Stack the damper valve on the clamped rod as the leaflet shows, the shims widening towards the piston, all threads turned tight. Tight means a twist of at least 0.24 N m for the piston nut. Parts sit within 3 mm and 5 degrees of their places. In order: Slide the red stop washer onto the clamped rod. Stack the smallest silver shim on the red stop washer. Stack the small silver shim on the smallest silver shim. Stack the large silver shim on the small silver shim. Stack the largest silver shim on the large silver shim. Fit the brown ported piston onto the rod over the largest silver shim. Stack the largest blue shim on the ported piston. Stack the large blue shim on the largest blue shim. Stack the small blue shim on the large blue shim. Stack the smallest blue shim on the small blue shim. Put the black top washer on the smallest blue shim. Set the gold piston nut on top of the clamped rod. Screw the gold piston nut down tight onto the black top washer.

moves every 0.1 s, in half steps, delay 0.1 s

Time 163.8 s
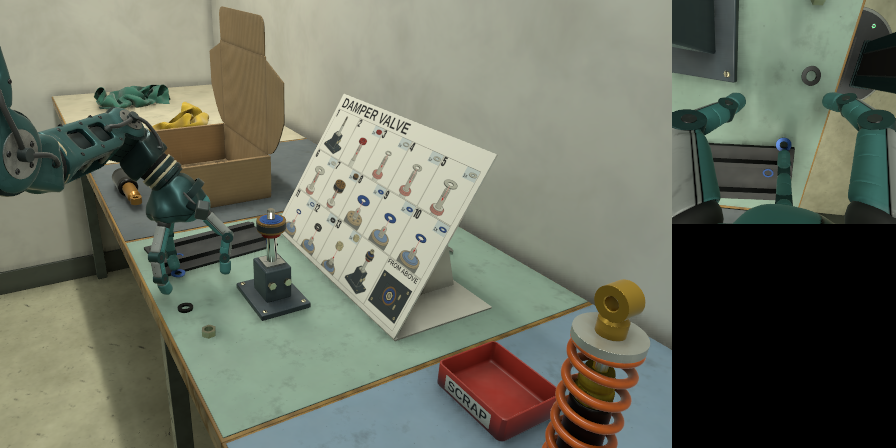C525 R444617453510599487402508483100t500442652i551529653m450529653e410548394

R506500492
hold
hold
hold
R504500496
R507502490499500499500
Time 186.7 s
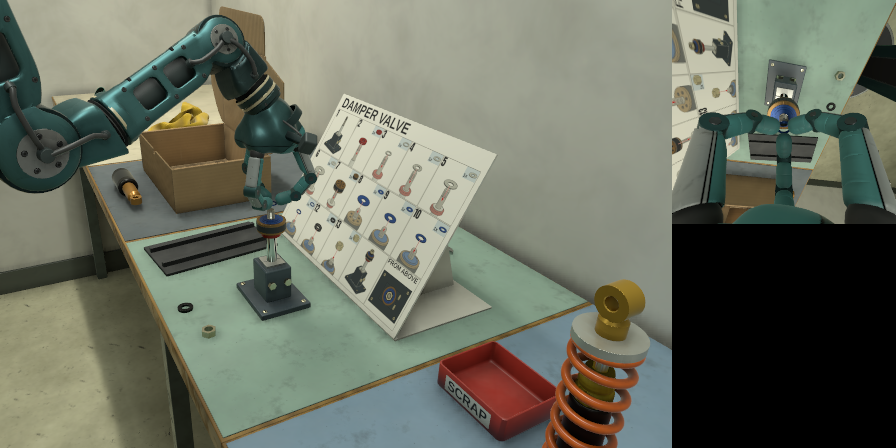C525 R479584446500600500402500483012t500485636i512507636m488507637e419547397

hold
hold
R500502500
R500506500
R500512500
R500516500
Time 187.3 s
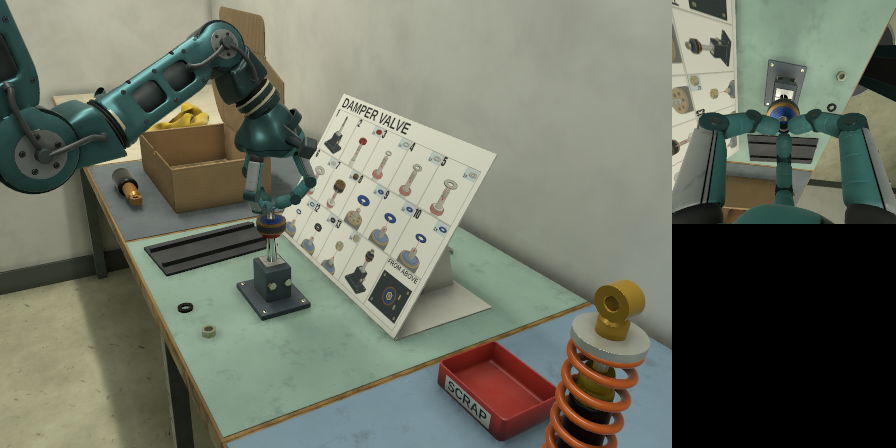C525 R479586446500600500402500483012t500485636i512507636m488507637e419547397

R500516500
R500514500
R500512500
R500508500t500501499m503498498
R501504499t500501500i499499500m501500500
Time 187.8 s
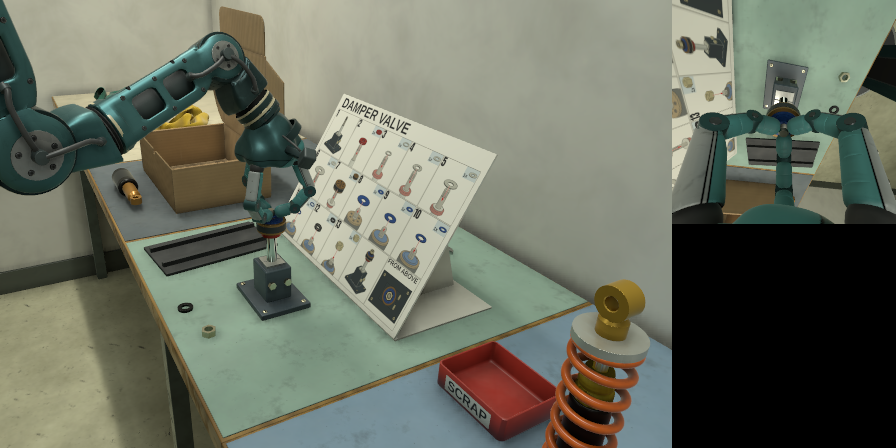C525 R479589446500600500402500483010t500486635i512507636m489506636e419547396

Rt500499500i501500500m499500500
Ri501501500m499501500
R500500500t500497500i502501500m498501500
Rt500497500i503502500m498501500
Rt500495500i505503500m495503500
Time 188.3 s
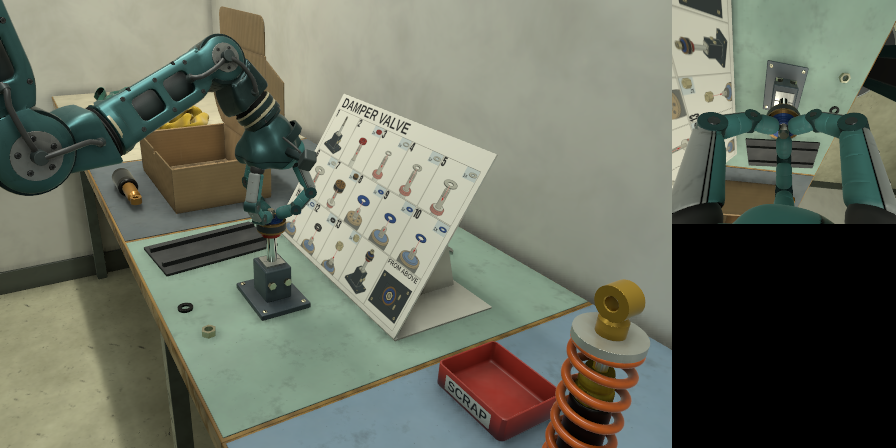C525 R479590446500600500402500483014t500484636i513507636m487507636e418547396

Ri505503500m495503500
hold
hold
Rt500499500
Rt500499501
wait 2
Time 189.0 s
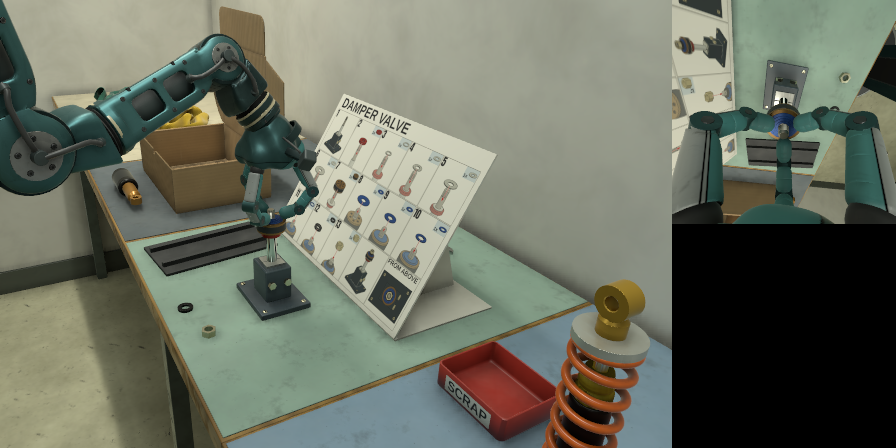C525 R479590446500600500402500483025t500479636i518510636m482510636e418547396

R500478500t500497500i502501500m498501500
R493456498
R466452490500502500500m498501500
R436468480
R416500474
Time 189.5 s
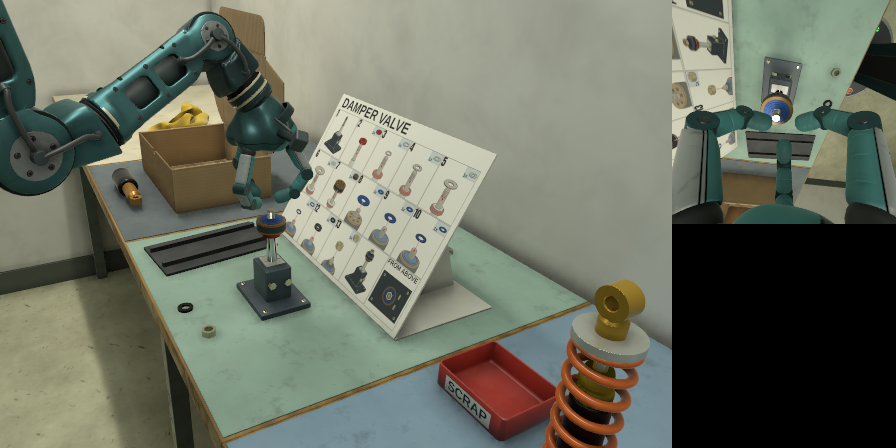C525 R475582445500600501401500484030t500476636i520511636m480512636e418547396

R411530474500502500500
R413556474
R423572478
R433584480499502501500
R444590483
